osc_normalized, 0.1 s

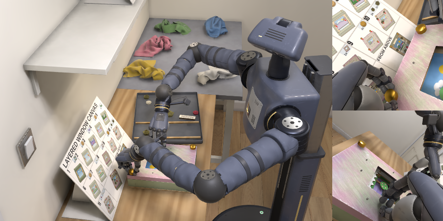R 453 -98 85, 8 25 -96, 24 93 26, 1, tips 15 40 124, 24 56 125, 6 56 126, -10 40 66, -21 39 60. L 585 34 83, 0 1 -100, -63 78 0, 18, tips 16 -30 124, 24 -63 125, 6 -63 125, -10 -41 57, -22 -42 52. Base. Camera 554 1149 1165, -8 -81 -59, -99 11 -2

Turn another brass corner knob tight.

[0.000, 0.000, 0.000, 0.000, 0.000, 0.000, 0.56, -0.003, -0.008, -0.003, 0.000, 0.000, 0.000, 0.000, 0.000, 0.000, 0.000, 0.000, 0.000, 0.000, 0.000, 0.000, 0.002, -0.003, 0.001, 0.002, -0.001, -0.176, 0.93, 0.000, 0.000, 0.000, 0.000, 0.000, 0.000, 0.000, 0.000, 0.000, 0.000, 0.000, 0.000, 0.000, 0.000, 0.000, 0.000, 0.000, 0.000]
